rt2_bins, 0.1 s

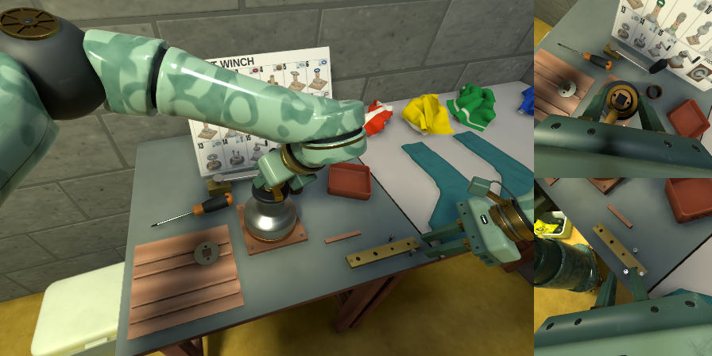R 469 -292 840, 8 57 -82, 99 -14 -1, 24. L 527 33 947, 42 37 -83, 65 -76 0, 52. Base. Head 6 46. Camera 179 8 1297, 70 7 -72, 10 -100 0

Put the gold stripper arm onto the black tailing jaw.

0 128 128 128 128 128 128 200 128 129 126 128 128 128 155 128 128 128 128 128
